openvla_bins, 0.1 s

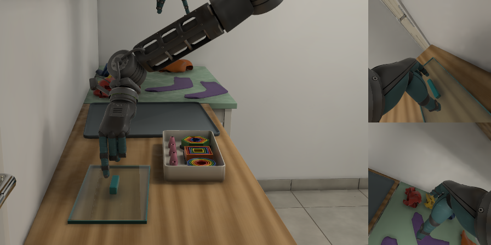R -43 -450 1938, -3 96 27, -99 -7 15, 96, tips 15 -12 123, 21 106 124, 4 106 125, -13 107 122. L -161 92 1070, -2 96 27, 10 -27 96, 55, tips 15 1 124, 15 -95 126, 6 -43 74, -10 -40 66. Base. Camera 447, 2 -96 -27

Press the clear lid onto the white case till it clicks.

128 128 128 128 128 128 255 128 128 128 128 128 128 128 128 128 128 128 128 129 131 126 129 122 126 147 128 128 128 128 128 128 128 128 128 128 128 128 128 128 128
